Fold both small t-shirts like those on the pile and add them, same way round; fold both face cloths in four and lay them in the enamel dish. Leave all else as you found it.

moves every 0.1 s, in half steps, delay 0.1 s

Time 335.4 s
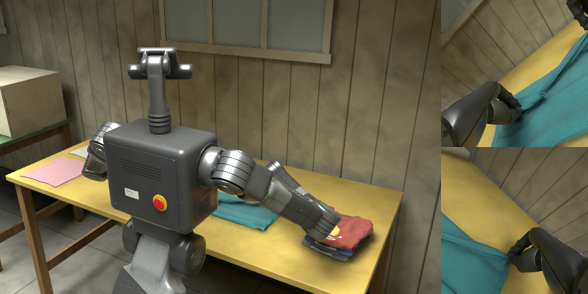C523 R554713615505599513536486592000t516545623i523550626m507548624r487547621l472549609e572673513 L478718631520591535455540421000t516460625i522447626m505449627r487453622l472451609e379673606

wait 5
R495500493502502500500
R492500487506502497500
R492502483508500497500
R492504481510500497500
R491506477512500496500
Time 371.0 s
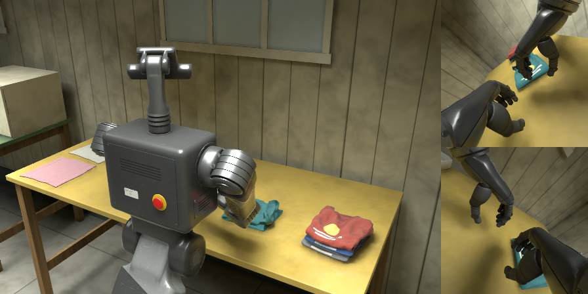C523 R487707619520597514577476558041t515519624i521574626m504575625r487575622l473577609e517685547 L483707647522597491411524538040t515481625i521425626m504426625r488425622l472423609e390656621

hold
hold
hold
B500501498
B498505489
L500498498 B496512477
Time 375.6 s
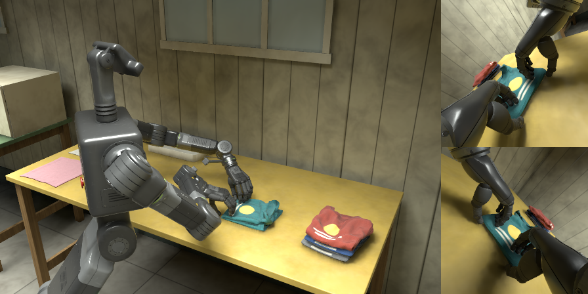C523 R501723604524597500597476500029t515524624i521568626m504568625r487568622l472570609e484683527 L515723629512597479452524584028t516475625i521433626m504430625r488431622l472431609e426662661

R504498498t500504500i500494500m500495500r500495500l500495500e510490503 L501496494t500495500i500507500m500505501r500505500l500505500
R504496498t500504500i500494500m500495500r500495500l500495500e515484504 L501496494t500495500i500507500m500505500r500505500l501505500
R504496498t500504500i500493500m500495500r500495500l500495500e515486504 L501498494t500495499i500507499m500507499r500505500l501505500
R504498498t500504500i500493500m500495500r500495500l500495500e508492503 L501498494t500494499i500508499m500507499r500505500l500505500
Rt500504500i500493499m500494500r500495500l500495500 L501498494t500495500i500507500r500505500l500504500
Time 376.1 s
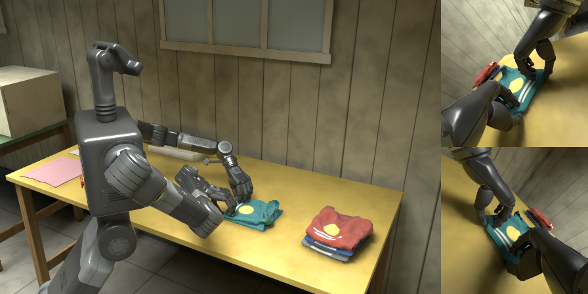C523 R502722604525597500597475500016t515529624i521559626m504561626r487561622l472562609e487681528 L515722627512597479452524584013t515468624i521442626m504438626r488439622l473439609e427663661

R502498500t499505500i500492499m500494500r500494500l500495500 L501496494i500506500m500505500r500505500l500505500
R504498499t499505500i500493499m500494499r500494500l500495500 L501498494500498500500t500495500i500508499m500505500r500505500l500505500
R504498498t499505500i500494499m500494499r500494500l500495500 L501498494t500494500i500508498m500505500r500505500l500505500
R504498498t499506500i500495499m500494500r500494500l500495500 L501498496500500500500t499493499m500506499r500506500l500505500
R504498498t499507500i500496499m500495500r500494499l501495500 L503498494t499496499m500506500r500506500l500505500
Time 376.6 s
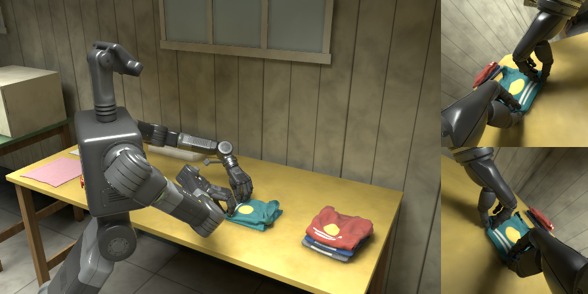C523 R503722604524597500597476500003t516534625i521550625m504553626r487552622l472555609e487680528 L516722626512597479451524584003t516465626i522450626m504444626r488446622l472446609e427663661

R504498498t499508499m500494499l501495500 Li499502499m500506499r500506499
Rt500512496i499495498 Lm500507499
Rt502529488i498486494m501490495 Lt500486496i499506498m500503498
Rt505543477i497478488m501486492 Lt503470488i498514494m501506496r500501500
Rt506546473i497475486m501485491 Lt505457478i497522489m501510493
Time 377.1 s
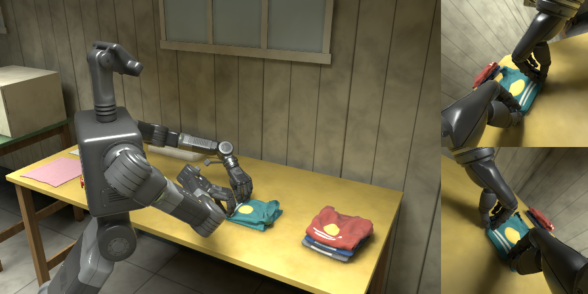C523 R504722605524597500597476500000t515536625i519550625m504551627r487548621l473549609e488680528 L516722626512597479452524584000t515465625i521450626m504449626r488453621l472451609e427663661

Lt507455474i499525487m501511493
hold
Rt505543475 Li497526486m501509495
Lt506456474
hold
Lm501509495
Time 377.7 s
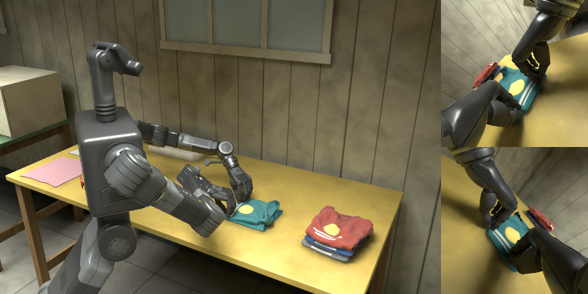C523 R504722604524597500597476500000t514541624i522549625m505550626r487547621l473549609e488680528 L516722626512597479452524584000t516462625i522449626m504452624r487453622l472451609e427663661

Ri496475487
Lt506455474
hold
Rt507541476m501485492
R499492496 L499492496
R501484496 L499484496
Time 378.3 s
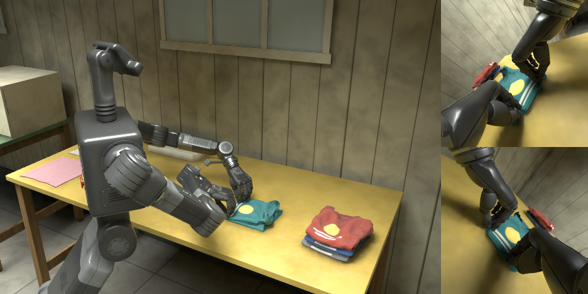C523 R504722604524597500597476500000t513545623i521546624m503551627r487547621l473549609e488680528 L516722626512597479451524584000t516462625i522449626m504452624r487453622l472451609e427663661

R501476496 L502476498
R501472496 L502472498
R501468496e517484504 L504468498
R503466496e525472505 L503464496m501509495
R505462495e527472505 L505462495
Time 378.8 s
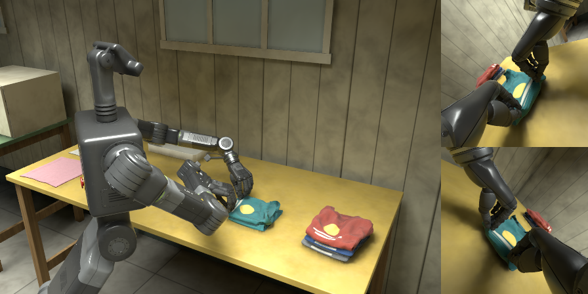C523 R505715604524597500597476500000t512545623i521545624m502551627r487547621l473549609e491677528 L517715626512597479451524584000t516462625i522449626m504453624r488453622l472451609e427660662

R507462493e520478501 L507460495
R507462491e520478499 L507462493
R509458491e526468501 L509458493
R509460491500498500500e528468498 L509462491500498500500
R513460490e528468496 L511460491
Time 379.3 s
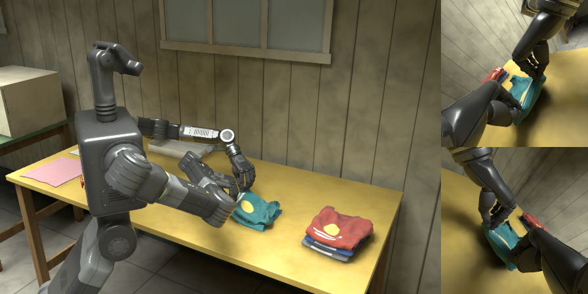C523 R507706602524597500597476501000t512545623i521545624m502551627r487547621l473549609e498670528 L519706624512597479451524584000t516462625i522449626m504453624r488453622l472451609e429656663

R515462488500498500500e530464496 L513462490500498500500
R513466488500498500500e532460496 L513466490500498500500
R513470488e528462494 L513468490500498500500
R513470488500498500500e523466493 L511470491500498500500
R513474490e519476492 L511474491
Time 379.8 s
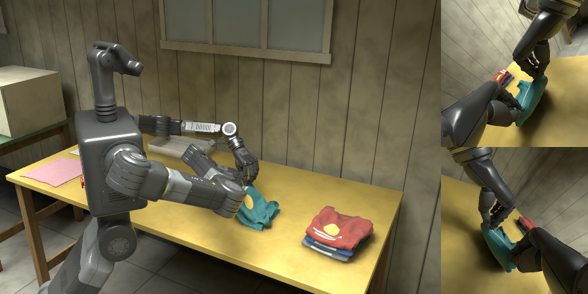C523 R511697600525597500597475502000t512545623i521545624m502551627r487547621l473549609e505661526 L523697623512597479449525583000t516462625i522449626m504453624r488453622l472451609e431653664

R509478491500498500500 L509480491502498500500
R507486493500498500500 L505484493
R503492496
hold
hold
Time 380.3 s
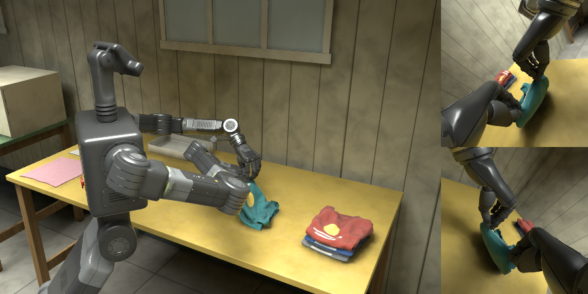C523 R513695599524597501597475504000t512545623i521545624m502551627r487547621l473549609e507659525 L524695622513597480449524582000t516462625i522449626m504453624r488453622l472451609e432652664

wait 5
R494506501 L494504501
R488514504 L490512503
R483520506500502500500 L487520506
R483522506 L485524506500502500500
R481528507500502500500 L481528507
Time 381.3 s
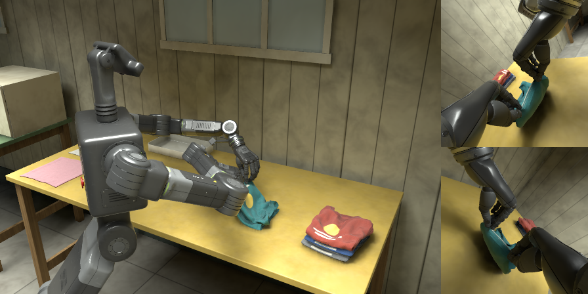C523 R510698600524597500597476503000t512545623i521545624m502551627r487547621l473549609e504661527 L522698623513597480449524583000t516462625i522449626m504453624r488453622l472451609e430653664

R479532509 L481530508500502500500
R479534509500502500500 L481532508e484508502
R479536509 L479536509500502500500e484510502
R479538509 L479538509e486512500
R479538509502502500500 L481540508500502500500
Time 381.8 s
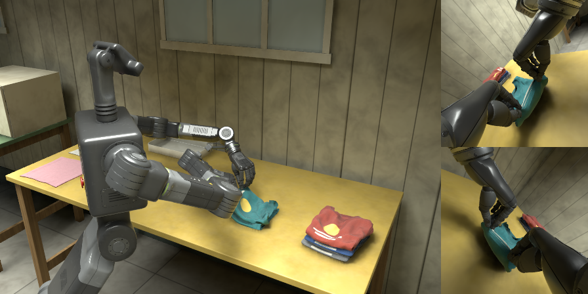C523 R505707603524597500597476502000t512545623i521545624m502551627r487547621l473549609e499666530 L518707626512597479450524583000t516461625i522449626m504453624r488453622l472451609e426657664

R481536508 L483536508
R483536506 L483536506
R485532506 L487532506
R487530506500500500500 L486530504
R488526504e478520505 L488526504500502500500
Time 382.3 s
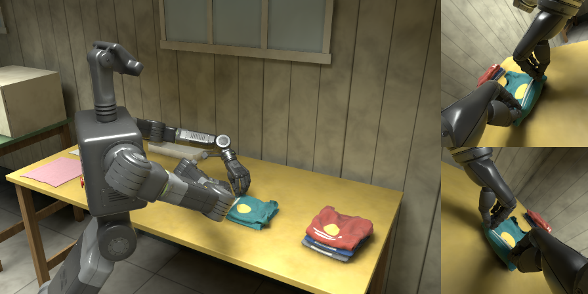C523 R501717606524597500597476501000t512545623i521545624m502551627r487547621l473549609e494670533 L514717628512597479451524584000t516461625i522449626m504453624r488453622l472451609e424660663

R490520501t508536478i497480488e478522503 L490522503t505456474i496526486
Rt506522489i499492495m502493495r499507502l498507501 Lt503470485i497515493m501499499r499492501l498493501
R496500497t503496499i500513502m501513500r499518502l496518502 L498500500t500499498i499492500m500487501r499484501l497482502
R496494497t502473502i500529502m501522499r500527501l500528500 L500494500t500520500i500479501m500476502r499475500l500472500
Rt502467503m501519499r500519500 L498492502t501525500i503475499m500473501r500476500
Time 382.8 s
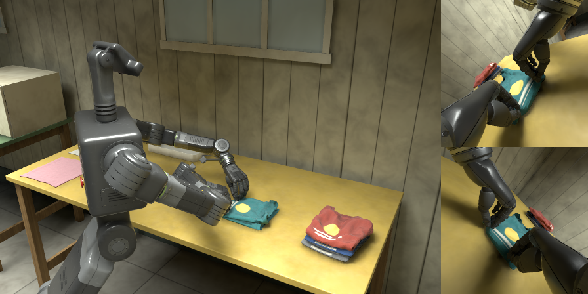C523 R499720606524597500597476501000t513546621i523552625m503558627r486559623l470561611e491673532 L512720629512597479452525584000t514460624i519445626m504445624r487442622l469439611e423662663

R498494496t501473502i499520500m501515499r501509498 L498492502i501480499r501485499
R496492497t500490500i499509499r501506499l501505499 Lt500509500i501491499m500492500l502495499
Ri499506499r501505499 L500494500i500498500
R498494496t500501500i500502500 L500492500
R495492495 L498492502t500499500
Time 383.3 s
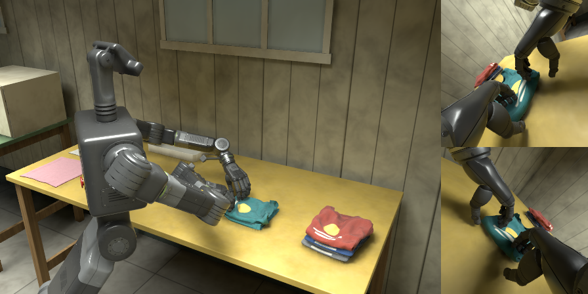C523 R498719606524597500597476501047t515516625i521578625m504578626r488577622l472579609e491673532 L512719630512597479452524584047t515484625i521422625m504423625r487423621l473420609e423661663

L498492502
R496494497
R498494496 L500492500
R496492497 L500492502
hold
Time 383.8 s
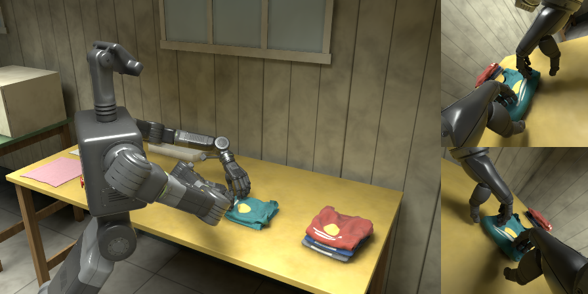C523 R498718606524597500597476501047t515516625i521578625m504578626r488578622l472580609e492673532 L512718631512597479451524584046t515484625i521422625m504423625r487423621l473420609e423660664

L498496500
L498496498
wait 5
L500496498
hold
hold
hold
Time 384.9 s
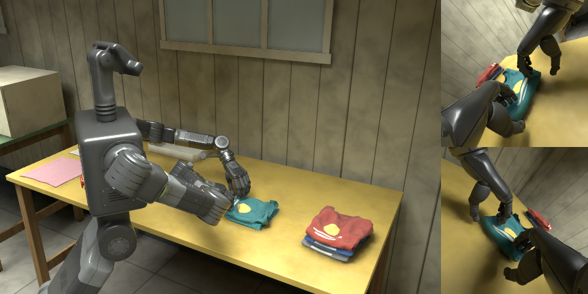C523 R497718606524597500597476501047t515516625i521578625m504578626r488578622l472580609e492673532 L512718631512597479451524584046t515484625i521422625m504423625r487423621l473420609e423660664

R499490496t500497500i500503500m500502500r500503500l500503500 L499496496502500500500t500503500i500497500m500497500r500497500l500497500
R499482496 L501492496502498500500
R501480496 L501492496i500498500r500497500
R504484498500502500500 L499494496502498502500
R508490497 L499496494502498502500
R509496495
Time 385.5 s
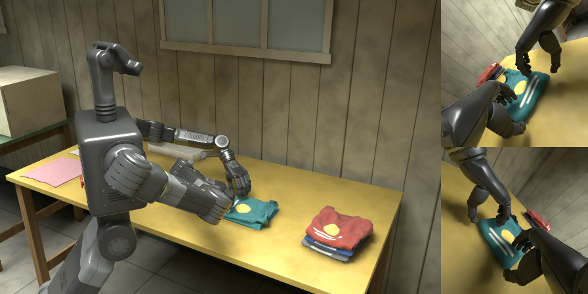C523 R498715605524597500597476500052t515514625i521580625m504580626r488581621l472582609e493672532 L512717631512597480450523584052t515486625i521420625m504420625r487419621l473417609e423659664

R513500492 L499500496502498500500
R519502490500500502500 L499502496502498502500
R521502489 L499502494502498502500
R519504490500500502500 L501504494
R509506493 L501504496502498500500
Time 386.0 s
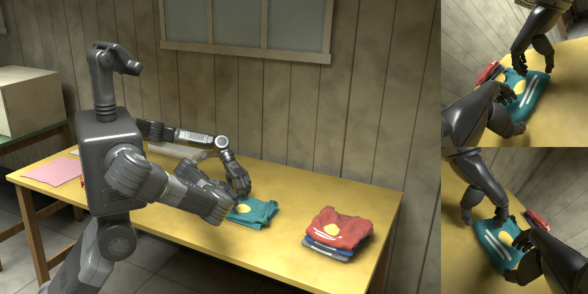C523 R502715604523597500597477500052t515514625i521580625m504580626r488581621l472582609e495672529 L513717630511598482449521583052t515486625i521420625m504420625r487419621l473417609e423660664

R503508496500500502500 L500506498
R501510496501500504500 L498506498
R501512496 L498508498502500502500
R499514496500500502500 L500508498
R500516498500500502500 L499508496
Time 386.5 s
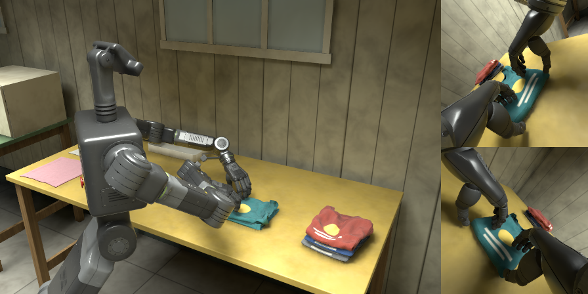C523 R504718603521598500598479500052t515514625i521580625m504580626r488581621l472582609e495673528 L513720630510598483448520583052t515486625i521420625m504420625r487419621l473417609e423660663

R500518498 L500510498
R500518498500500502500e500502500 L500510498
R498512498 L500506498e504496501
Rt500503500i500497500m500497500r500497500l500497500 Lt500496500i500503500m500503500r500503500l500503500e502494502
Rt501505500i500495500m500494500r500495500l500495500 L500498498t500494500i500505500m500505500r500505500l500505500
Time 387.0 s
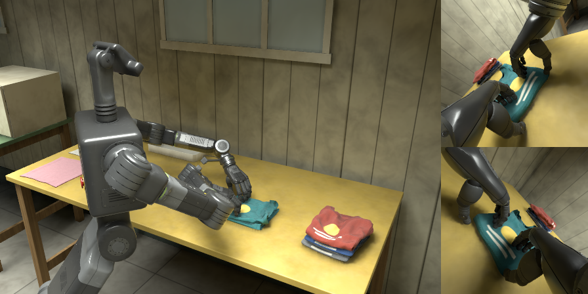C523 R503722603519598500598481500051t514514624i521580625m504580626r488581621l472582609e494673528 L513722630510598483448520583052t515486625i521420625m504420625r487419621l473417609e424660663

Rl500495500 L499500496i500505500m500505500r500505500l500505500
Rt500504500i500495500m500494500r500495500l500495500 L501498494t500495500i500505500m500505500r500505500l500505500
R498500496t500504500i500495500m500494500r500495500l500495500 Lt500495500i500505500m500505500r500505500l500505500
Ri500495500m500494500r500495500l500495500 L501496494i500505500m500505500r500505500l500505500
R498500496500500498500t500504500i500495500m500494500r500495500l500495500 L501498496t500495500i500505500m500505500r500505500l500505500
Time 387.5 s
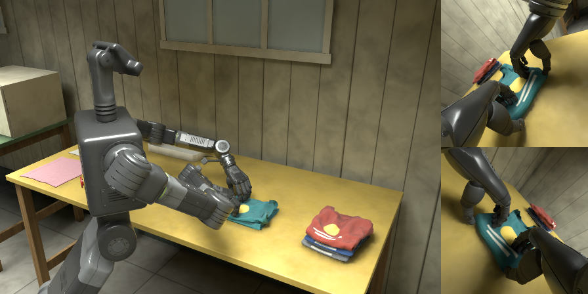C523 R503722603519598500598481500037t515520624i521573625m504571626r488573622l472574609e494674528 L513722629510598483448520583036t515478625i521428625m504428625r487427621l473426609e424661663

Rt500504500i500495500m500494499r500495500l500495500 L501498494500500498500t500495500i500505500m500505500r500505500l500505500
Rt500504500i500495500m500494499r500495500l500495500 L501498496t500495500i500505500m500505500r500505500l500505500
R498500498500500498500t500504500i500495500m500494500r500495500l500495500 L501498496t500494500i500506500m500505500r500505500l500505500
Rt500504500i500494500m500495500r500495500l500495500 L501496496498500500500t500494500i500506500m500505500r500505500l500505500
Rt500505500i500494500m500495500r500495500l501495500 L501496494t500495500i500506500m500506500r500505500l500505500
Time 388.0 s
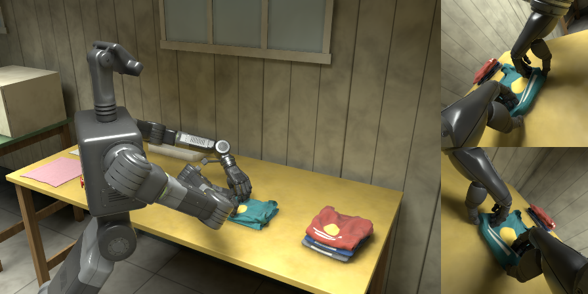C523 R503722603521598499598479500024t515525624i521566626m504563626r488565622l472566609e494674528 L514722629511598483448520583021t515471625i521435626m504435626r487435622l472433609e425661663

Rt500505500i500494500m500494499r500495500l501495500 L501498494t500494500i500506500m500506500r500505500l500505500
R498498498502500498500t500505500i499493500m500494500r500495500l500495500 Lt500494500i500506500m500506500r500505500l500505500
Rt500505500i499493500m500494500r500495500l500495500 L501498496500500498500t500494499i500507499m500506499r500505500l500505500
Rt500506500i500492499m500494499r500495500l500495500 L501498496t500493499i500507499m500507499r500505500l500505500
R498500496t500506500i500491499m500493499r500495500l500495500 Lt500493499i500507499m500507499r500505500l500505500
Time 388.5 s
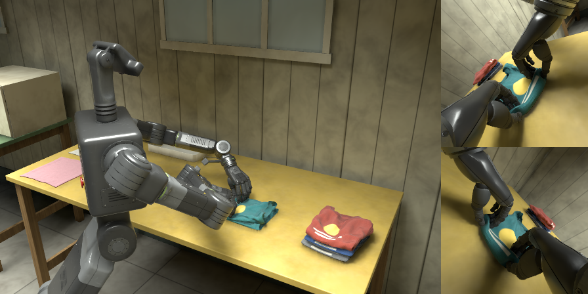C523 R503722603522598500598478500012t515531625i521558627m504557627r488558622l472558609e494674528 L514722628512598482448522583008t515465625i521443626m504442626r487442622l472441609e425661662

R498500496t500507500i500492499m500493499r500495500l500495500 L499498496t500498499i500507499m500506499r500505500l500505500
R498500496500500498500t500508499i500491498m500493499r500494500l500495500 L501500494i499508499m500507499r500505500l500505500
Rt500505498i500494498m500496498r500493500l500495500 L501500494498500500500i499503499m500508499r500506500l500505500
Rt501522493i498486495m500492496 Lm501508499r500505500l501504500
R498500498t504537483i497479490m501488493r500496499 Lt502479493i499510496m501505496
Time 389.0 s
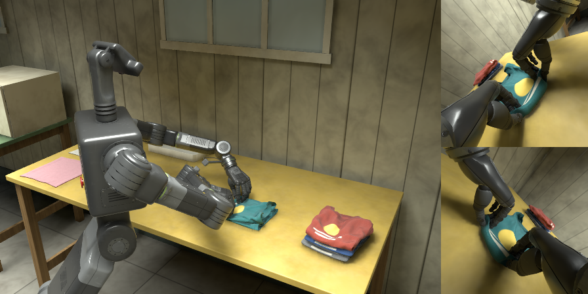C523 R503722603523597500597477500005t515532626i522552626m504553627r487550623l472550609e494674529 L515722627512597481448523583006t515468625i521447626m503448627r487450622l472449609e425662662

Rt506547474i497474486m501485492 L500500498t504464485i498519492m501509494
Ri497473486 Lt506454475i497526487m501512491
hold
hold
Lt506456475i496526487m504513493
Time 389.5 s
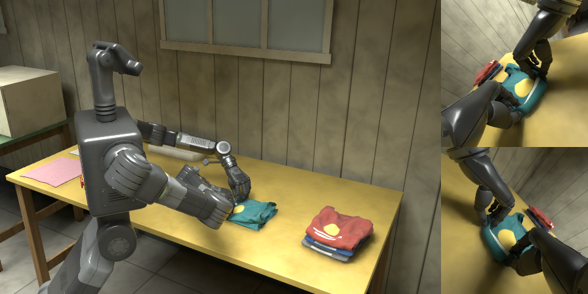C523 R503722603523597500597477500002t516536625i522553626m507553627r487548622l472549609e493674529 L515722627512597480448523583002t515464625i522447626m501448626r487451623l473451609e425662662

Lm504514493
hold
Rt505543476
hold
hold
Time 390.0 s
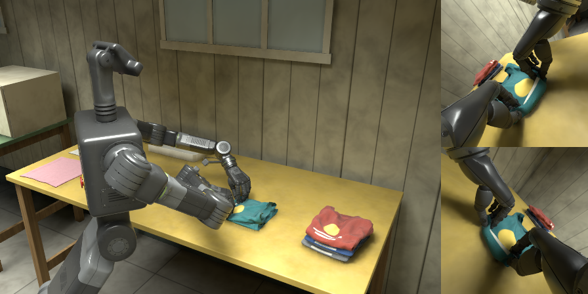C523 R503722603523597500597477500001t516537624i522553627m507553627r487548622l472549609e493674529 L515722627512597480448523583002t515464625i522447626m504447626r487451623l473451609e425662662

R501492496 L504490498
R505482493 L505480495
R509474493 L507472495
R509470493 L507470493
R507468493 L509468491
R509468493 L509466491
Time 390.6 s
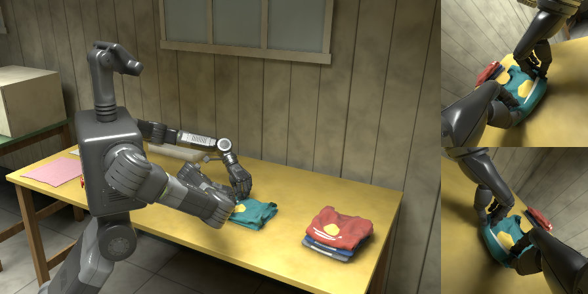C523 R504717602523597500597477500001t516538624i522553627m507553627r487547622l472549609e496672527 L516717626512597480448523582002t515464625i522447626m503447626r487451623l473451609e426660663

R511466491500498500500 L509466493
R511464491 L509464493500498500500
R511464491 L511462491
R513464490e518480498 L513462490
R515462490 L513462490
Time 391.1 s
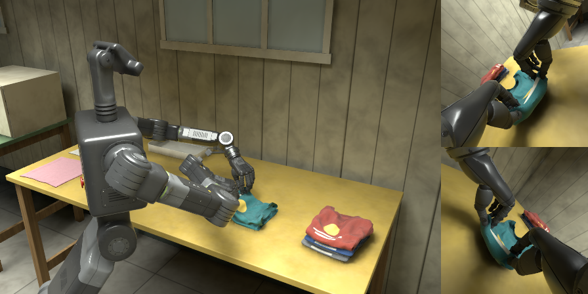C523 R507709601522597500597478501001t516538624i522553627m507553627r487547622l472549609e500669526 L519709624512597481447523582002t515464625i522447626m503447626r487451623l473451609e428657663

R515460490500498500500 L513460490502498500500
R515460488 L515460488e513478504
R515458488500498500500 L515458488500498500500
R519458488500498500500 L517458488
R519456488 L517456488500498500500
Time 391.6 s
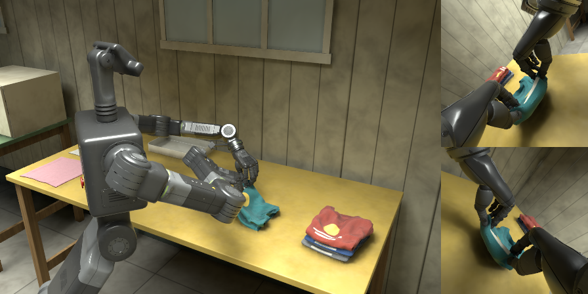C523 R511699598522597500597478502001t516538624i522553627m507553627r487547622l472549609e504664523 L523699622512597481446522581002t515464625i522447626m503447626r487451623l473451609e432652664

R520456485500496500500 L519456488500496500500
R520454485 L519454488500496500500
R522456483500496498500e522472485 L519454488500496498500
R522454485500496500500 L519454488502496498500
R526454485500494500500 L521454487502494500500
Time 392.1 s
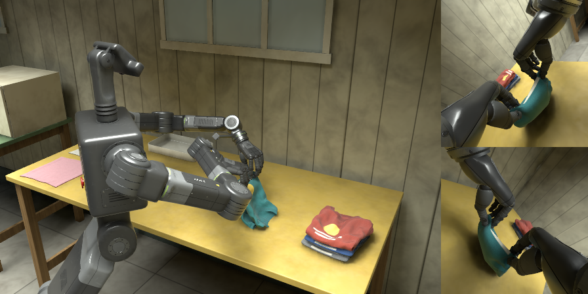C523 R517688595523597501597477505001t516538624i522553627m507553627r487547622l472549609e510658520 L528688620513597481444523580002t515464625i522447626m503447626r487451623l473451609e436648664

R524456485500494500500 L520454485500494500500
R526456483500494500500 L520456485500494500500
R524456485500494500500 L519456488500494500500e520476495
R526456485500492500500 L519456488500492500500e518472498
R524458485500492500500e523460475 L519458488500492500500
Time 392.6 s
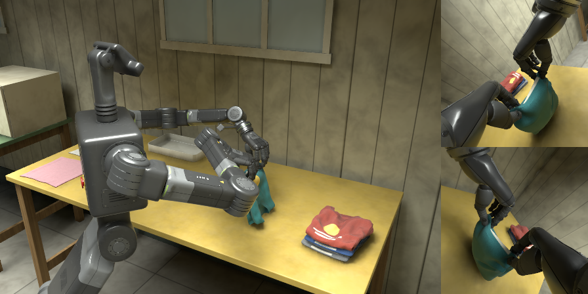C523 R523678592522597502597478510001t516538624i522553627m507553627r487547622l472549609e513653515 L533678617514597482440523577002t515464625i522447626m503447626r487451623l473451609e439644663

R526458485500490500500e526450468 L516460486500490500500
R526458485500488500500e520456469 L517458488500488500500
R526460485500486500500e516468468 L515458490502486500500
R526460485502484500500 L513460490502484500500
R528460486502482500500 L511460491500482498500
